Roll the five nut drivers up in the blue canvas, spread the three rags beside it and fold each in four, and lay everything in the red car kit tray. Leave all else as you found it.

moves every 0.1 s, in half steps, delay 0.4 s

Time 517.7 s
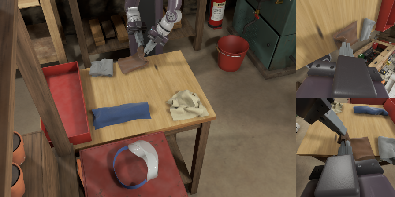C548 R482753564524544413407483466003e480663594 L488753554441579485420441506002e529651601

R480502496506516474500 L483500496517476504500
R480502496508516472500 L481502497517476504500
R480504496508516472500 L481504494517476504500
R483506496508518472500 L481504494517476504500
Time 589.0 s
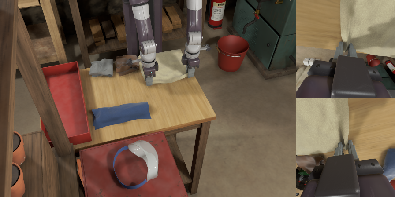C548 R491772516499600504520504402019e478657549 L543773531499600503475497597019e542659569

hold
hold
R500506500498500499496 L500506500500500500496
hold
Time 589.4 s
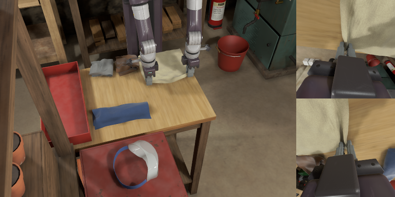C548 R491772516500600503520503402014e478657549 L543773531499600503475497597014e542659569

R500506500500500500497 L500506503497500500497
L500506503
L500506503500500500500
hold
R499504502497502500497 L500506503500500500497
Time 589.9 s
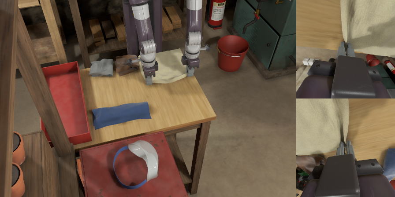C548 R491772516500600503520503402010e478657549 L543773531499600503475496597010e542659569

hold
R500506503500500500500
hold
hold
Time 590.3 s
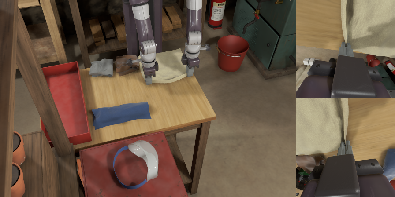C548 R491772516499600504520504402004e478657549 L543773531499600503475497597004e542659569

hold
hold
hold
R498498506 L499498507500502500500
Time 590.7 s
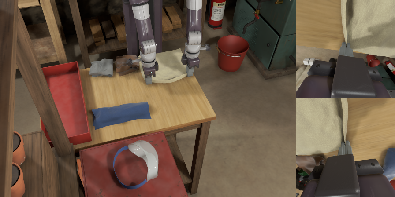C548 R491772516499600503519503402002e478657549 L543773531499600502475497597002e542658569

R498490512 L499490510
R497480516 L497480513
R496472520 L496472517
R495470522 L495470522
R493470523 L495470522
R493470523500498500500 L495470522
R495470525 L496472523
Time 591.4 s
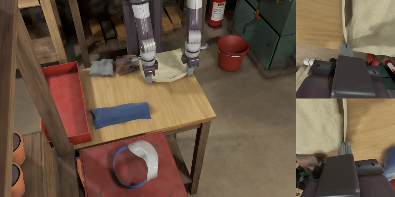C548 R491771518499600503519503402002e478653550 L543771532499600502476497597002e542655570

R495472525500498500500 L495472525
R495472525500498500500 L495472527
R495472525 L495472527
R494472526500498500500 L495472525
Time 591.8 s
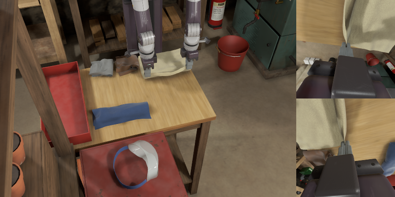C548 R490764522500600503520503402002e478645551 L542764537499600502476498597002e541648571

R494474526 L495474525
R495474525 L494474526
R494476526 L494476526
R494480526500498500500 L495478525
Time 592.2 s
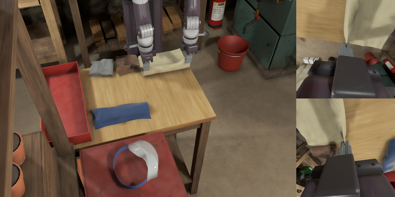C548 R489758527500600502521502402002e478638554 L541759542499600502476498597002e541640574

R494484526 L495484525
R495490527 L494490526
R495498527500498500500 L495500527
R494508529 L495508527
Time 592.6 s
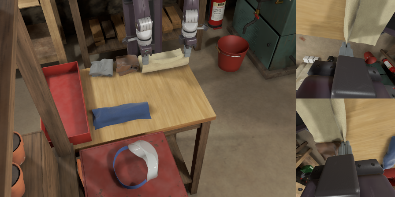C548 R487753533500600502522502402002e477632557 L540753547499600502476498597002e540634577

R494514526500498500500 L494516529
R494520526 L495520527
R494522526500498500500 L495520527
R494520526 L495522527
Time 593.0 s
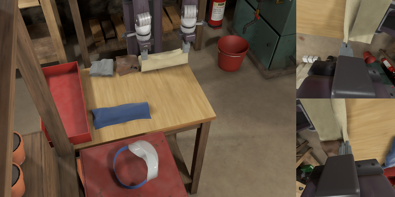C548 R486751538500600502523502403002e477628558 L539751552499600502476498597002e539630579

R495522527 L494522526
R494524526 L495522525
R493522523 L495522525
R495520522 L495522522
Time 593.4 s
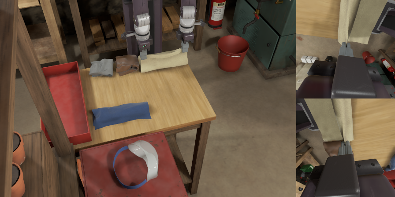C548 R485756543500600503524503403002e478631558 L538756558499600503476497597002e538632579

R495520522499500502500 L495522525
R495520522 L496520523
R495520522 L495520522
R496518520 L496518520
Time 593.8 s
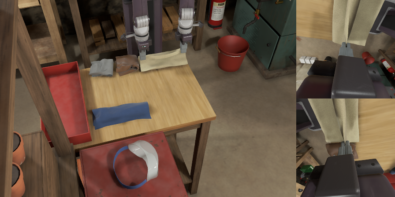C548 R484761549500600503524503403002e480635557 L536761563499600503476497597002e537636578

R497514516 L496514517
R497510513 L495510512
L498504506
R497500503
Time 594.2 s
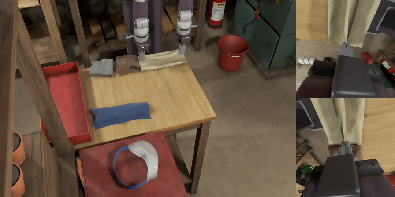C548 R483766553499600502524503403002e481639558 L535766567499600503476497597002e536640578

hold
hold
R499502507498500499500 L498502509498500499500
R497504513497500497500 L498506514
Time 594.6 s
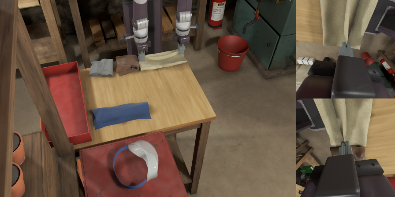C548 R482768555499600502524502403002e481641558 L535768570499600503476497597002e536642579

R494506516496500499500 L497506516496500499500
R494506516 L496506517
R496506517 L496506517
R498506514 L497506516
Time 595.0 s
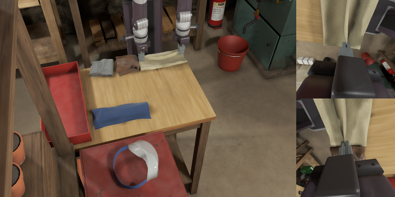C548 R482768556499600502524502403002e481642558 L535768570499600502476498597002e535642579

R498506512 L498504512
R498504509 L498502509
hold
hold
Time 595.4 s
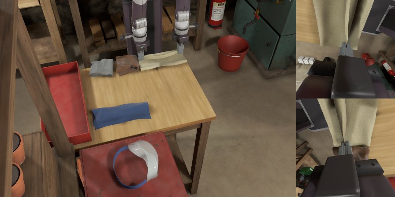C548 R481770559500600500524500403002e482643559 L534770573500600500476500597002e534644582

hold
hold
L500500503
L499500504
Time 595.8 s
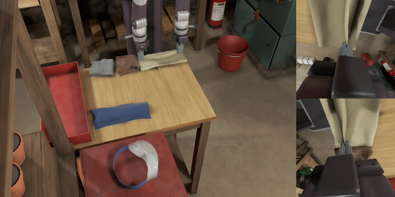C548 R481771560500600500524500403002e482644559 L534771575500600500476500597002e534645584

R499500504 L498500506
R499502504 L496502507
R499504504 L499504507
R499506502 L499506504
R500506500 L499508502
R500504500
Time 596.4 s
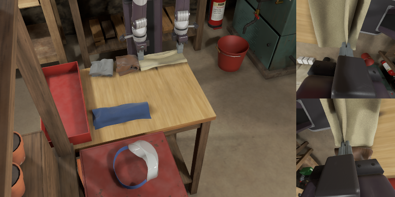C548 R481771561500600500524500403002e482644559 L533771576500600501476499597002e534645584

hold
L500504503
R502500501 L500502503
L500500503
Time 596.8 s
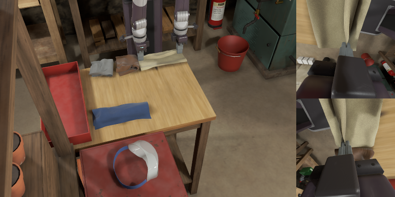C548 R481773561500600500524500403002e482646559 L533772576500600500476500597002e534646585

R499500502
R499500504
R498500506
R498500509 L499500504
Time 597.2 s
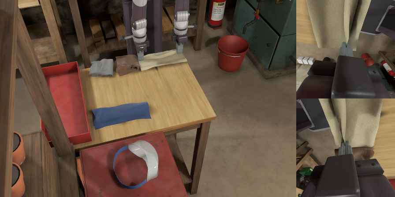C548 R481772561500600500524500403002e483646559 L533772576500600500476500597002e534646585

R497500510
R497500510 L499500504
R498500509 L499500504
R499500507
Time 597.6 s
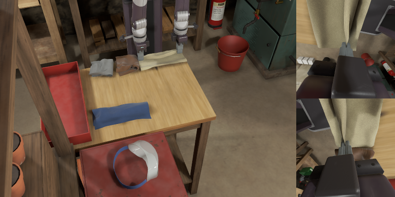C548 R481772561500600500524500403002e483646559 L533772576500600500476500597002e534646585

hold
L500500503
hold
hold
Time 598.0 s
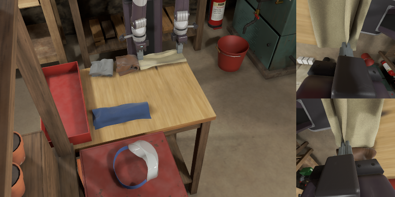C548 R480772563500600500524500403002e483646559 L533772577500600500476500597002e534646585

R500496503500500500510 L500498503500500500510
R499490504 L499494504
R499488504498498499500 L499492504
R499490504498498499505 L499492504500500500505
R498494509 L498494509
R498496512500500500505 L497496513500500500505
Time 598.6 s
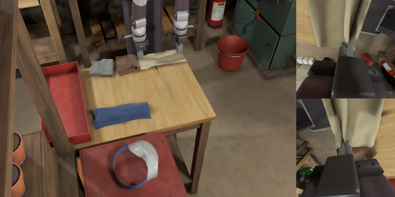C548 R480772563500600500524500403007e483645559 L533772577500600500476500597012e534646586

R496498517 L497498516
R495498522 L496498520
R492496528 L492496528
R490496533 L490496533
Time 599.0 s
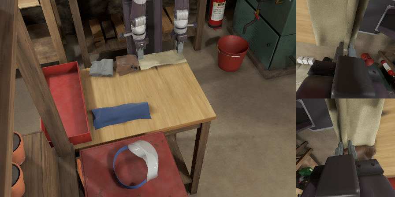C548 R480771564500600500525499403017e483644560 L533771578500600500476500597017e533645586

R490496536 L490496536
R491494532500500500505 L493494533500500500505
R495480525 L495480525
R497466513500500500506 L496464515500500500506
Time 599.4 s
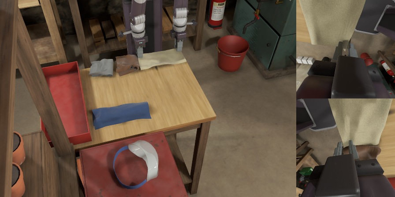C548 R479770568500600500525500403022e484644561 L532771582500600500476500597022e533644590

R498458509 L498458509
R496458507 L498458506
R499472504 L499474504
hold
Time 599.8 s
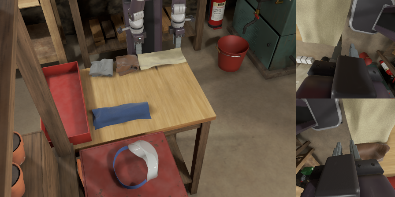C548 R477768574500600500525499403027e485643563 L530769588500600500476500597027e531642597

hold
L500498500
hold
hold
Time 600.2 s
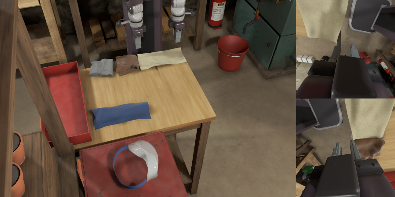C548 R477760576500600500525499403030e484635565 L530761590500600500476500597030e531635598

B499501500
B496507500
B489518500
B480530500
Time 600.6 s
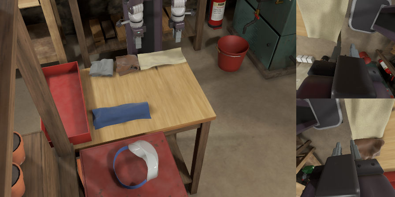C548 R477761575500600500525500403030e484635565 L530761589500600500476500597030e531634598

B473540499
B469547499
B468549499
B469547500
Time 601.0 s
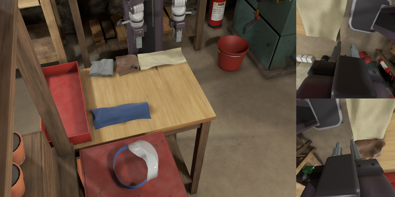C548 R479761578501600500525500403030e487635568 L532761591501600501476500597030e534634601

B472542500
B479533500
B487521499
B494509499
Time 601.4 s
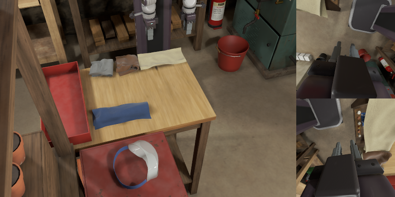C548 R495760596500600499525499403030e502635585 L548761610500600500476500597030e549634617

hold
hold
hold
hold
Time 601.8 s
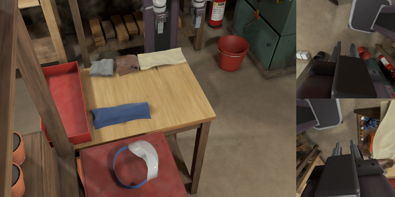C548 R507760609500600499525499403030e513635597 L560761622500600500476500597030e561635630

hold
hold
hold
hold
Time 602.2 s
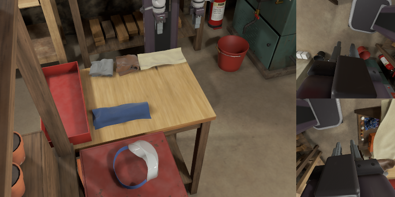C548 R506761608501600500525500403030e513635598 L559761621500600500476500597030e561635630

R498500499496500499503 L500494487
R501500496490500497506 L502490476500500500503
R502500494485498496500 L503488463
R502500491483498496503 L502488454500500503500
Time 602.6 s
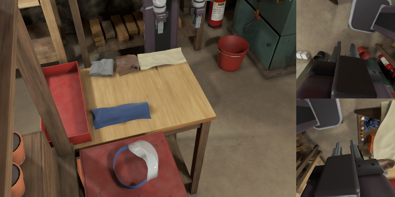C548 R507761608500600500525500403030e514635598 L560761622500600500476500597030e561635630

R502502488480498496500 L500488448
R505502488478498495503 L499486442500500503500
R504504485477498493500 L498486441500500503500
R504506485475498492503 L496488439499498504503
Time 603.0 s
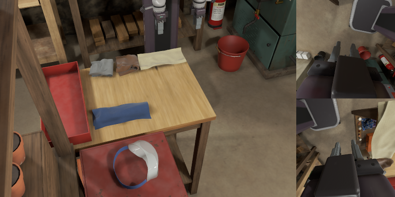C548 R507761607502600494525493403036e514636598 L560759617500600500476500597033e561633625

R504506485475498492500 L493490440499498504500
R506504484477498493503 L492492441499500504500
R509504484477498493500 L490496444498500509500
R510506485477498493503 L484500445497500513500
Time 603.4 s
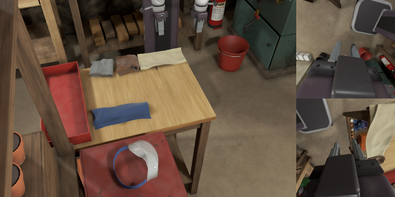C548 R508762604506597478526477406042e516640600 L560757604498600501476498597033e563632621

R517508486477496493500 L480500444496500517500
R523510485477496493503 L477500444495500522503
R526510485477496493500 L473502446495500525500
R527512486475496492503 L470502446494498526500
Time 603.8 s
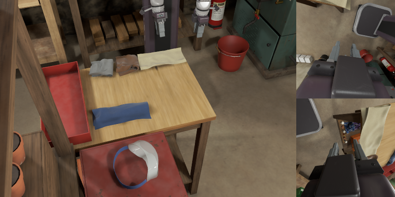C548 R509763600512592462525460412048e519647601 L558755591493600501475498597036e564634618

R529512485477496493500 L467502449492498528500
R529512485477496493500 L468504454492500528500
R530514483478496492500 L466510456494500526500
R532516480478494492500 L467516459493498523503
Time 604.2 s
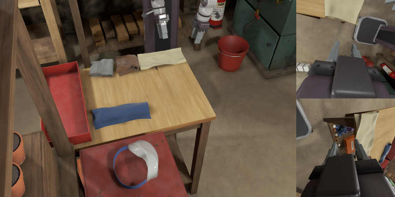C548 R514765597517583448525445420054e524655606 L553756579479598498476497597039e567640615

R535518477475494492500 L465522460492498525500
R534518479478494492503 L466524466493498523500
R529514485482496493500 L472522474494498519500
R520510488487496494500 L479518482496498515500
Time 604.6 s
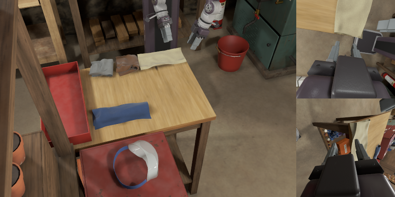C548 R520769593523572435524431432057e530665612 L547758568461592494476496597039e570649613

R510504495 L488510492
R503500500 L496502499497500503500
hold
hold
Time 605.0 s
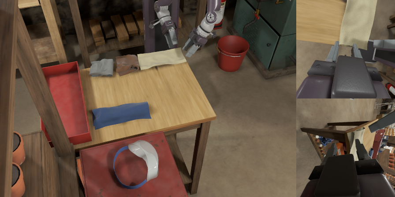C548 R528772589530560426522420444060e532675617 L540762560447584490476496597042e570661610

R502500494 L499502502
R506502484 L497508500
R508502478 L494512500
R511502475 L493514499
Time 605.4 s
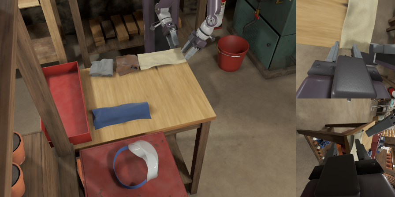C548 R529773588531557424521418447060e532677617 L538764559444582489476496597042e571664610

R513502472 L492516501
R512502473 L492516501500500500497
R510502479 L494512500500500500497
R507500485 L496506502
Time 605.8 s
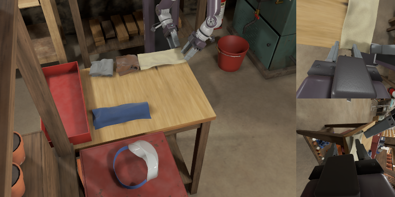C548 R530774585531557424521418447060e531676614 L538766559444582489476496597042e570666610

L497504503
hold
R500498503
hold
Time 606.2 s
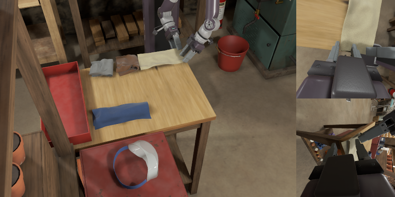C548 R533774579531557424522418447060e529675611 L537769558444582489476496597039e570669609

hold
hold
L499500502
L496504502
L494504500
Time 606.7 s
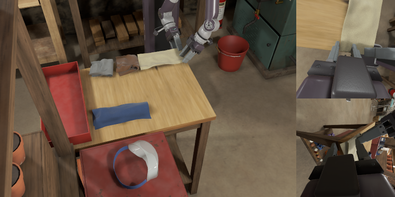C548 R533774578531557424522418447060e529675610 L536770559444582489476496597039e569670609

L496502502
hold
L499502502
hold
hold
